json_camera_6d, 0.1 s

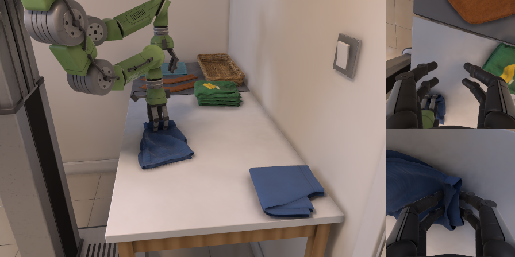R -128 -8 1218, 6 94 35, -36 -30 88, 19, tips 18 -19 146, 18 16 145, -18 17 145, -18 -17 145. L -127 -249 1383, 1 89 45, 94 -16 30, 50, tips 19 33 147, 18 -33 147, -18 -33 147, -18 33 147. Base. Camera 1336, -1 -89 -45
{"right": {"position": [-0.128, -0.008, 1.218], "rotation": [-0.931, 0.177, -0.320, -0.360, -0.302, 0.882], "gripper": 0.019, "thumb": [0.018, -0.019, 0.146], "index": [0.018, 0.016, 0.145], "middle": [-0.018, 0.017, 0.145], "ring": [-0.018, -0.017, 0.145]}, "left": {"position": [-0.127, -0.249, 1.383], "rotation": [-0.338, -0.422, 0.841, 0.941, -0.162, 0.297], "gripper": 0.050, "thumb": [0.019, 0.033, 0.147], "index": [0.018, -0.033, 0.147], "middle": [-0.018, -0.033, 0.147], "ring": [-0.018, 0.033, 0.147]}, "base": [0.000, 0.000, 0.000]}

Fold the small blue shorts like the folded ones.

{"right": {"position": [-0.127, -0.005, 1.216], "rotation": [-0.931, 0.178, -0.319, -0.359, -0.283, 0.889], "gripper": 0.000, "thumb": [0.018, 0.009, 0.132], "index": [0.018, -0.021, 0.124], "middle": [-0.018, -0.020, 0.124], "ring": [-0.018, 0.022, 0.123]}, "left": {"position": [-0.126, -0.249, 1.383], "rotation": [-0.338, -0.424, 0.841, 0.941, -0.162, 0.297], "gripper": 0.050, "thumb": [0.019, 0.033, 0.147], "index": [0.018, -0.033, 0.147], "middle": [-0.018, -0.033, 0.147], "ring": [-0.018, 0.033, 0.147]}, "base": [0.000, 0.000, 0.000]}
